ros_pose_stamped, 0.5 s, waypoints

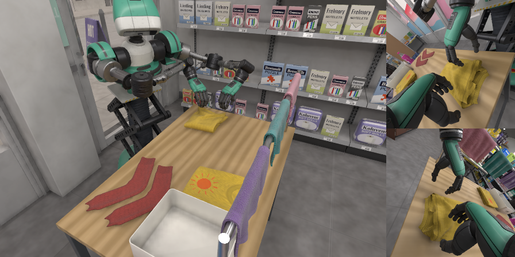R 395 173 85, 0 0 -100, 100 -9 0, 55, tips 15 12 124, 21 82 125, 4 82 125, -13 82 122, -27 84 109. L 519 250 88, -1 0 -100, 17 99 0, 53, tips 15 -13 124, 21 -81 126, 4 -81 125, -12 -82 121, -28 -83 109. Base. Camera 1228 -638 666, -62 56 -55, 68 74 -2
right_pose: {position: {x: 0.3948, y: 0.1730, z: 0.0847}, orientation: {x: -0.739, y: -0.674, z: -0.001, w: 0.000}}
right_gripper: {position: 0.0553}
right_thumb: {thumb_x: 0.0154, thumb_y: 0.0118, thumb_z: 0.1242}
right_index: {index_x: 0.0212, index_y: 0.0820, index_z: 0.1252}
right_middle: {middle_x: 0.0036, middle_y: 0.0822, middle_z: 0.1253}
right_ring: {ring_x: -0.0127, ring_y: 0.0823, ring_z: 0.1218}
right_little: {little_x: -0.0274, little_y: 0.0841, little_z: 0.1095}
left_pose: {position: {x: 0.5194, y: 0.2497, z: 0.0878}, orientation: {x: -0.084, y: -0.997, z: 0.000, w: 0.003}}
left_gripper: {position: 0.0526}
left_thumb: {thumb_x: 0.0148, thumb_y: -0.0134, thumb_z: 0.1240}
left_index: {index_x: 0.0211, index_y: -0.0807, index_z: 0.1261}
left_middle: {middle_x: 0.0039, middle_y: -0.0812, middle_z: 0.1251}
left_ring: {ring_x: -0.0124, ring_y: -0.0816, ring_z: 0.1214}
left_little: {little_x: -0.0279, little_y: -0.0833, little_z: 0.1093}
base: {forward: 0.0000, left: 0.0000, turn_left: 0.000}

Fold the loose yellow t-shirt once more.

right_pose: {position: {x: 0.3867, y: 0.1850, z: 0.0740}, orientation: {x: -0.811, y: -0.585, z: -0.001, w: 0.000}}
right_gripper: {position: 0.0544}
right_thumb: {thumb_x: 0.0152, thumb_y: 0.0114, thumb_z: 0.1242}
right_index: {index_x: 0.0212, index_y: 0.0806, index_z: 0.1252}
right_middle: {middle_x: 0.0036, middle_y: 0.0808, middle_z: 0.1253}
right_ring: {ring_x: -0.0127, ring_y: 0.0812, ring_z: 0.1218}
right_little: {little_x: -0.0274, little_y: 0.0831, little_z: 0.1095}
left_pose: {position: {x: 0.5015, y: 0.2549, z: 0.0775}, orientation: {x: -0.049, y: -0.999, z: -0.002, w: 0.007}}
left_gripper: {position: 0.0518}
left_thumb: {thumb_x: 0.0149, thumb_y: -0.0138, thumb_z: 0.1240}
left_index: {index_x: 0.0211, index_y: -0.0796, index_z: 0.1252}
left_middle: {middle_x: 0.0044, middle_y: -0.0803, middle_z: 0.1254}
left_ring: {ring_x: -0.0124, ring_y: -0.0807, ring_z: 0.1214}
left_little: {little_x: -0.0279, little_y: -0.0824, little_z: 0.1093}
base: {forward: 0.0000, left: -0.0002, turn_left: 0.000}
